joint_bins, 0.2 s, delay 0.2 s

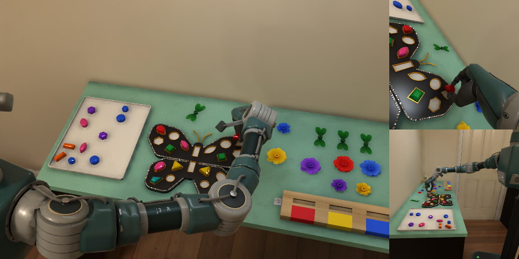R joints 64 47 -68 60 98 -51 -40, 677 -284 830, 3 3 -100, 76 65 4, 10, tips 15 29 124, 16 63 126, 7 45 63, -10 42 56, -22 41 51. Torso joints 667. Base. Camera -218 -618 1967, 57 31 -76, 44 -90 -4

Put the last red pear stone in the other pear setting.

126 127 129 125 129 129 125 0 128 128 128 128 128 128 128 128 128 128 128 128 128 128 128 128 128 128 128
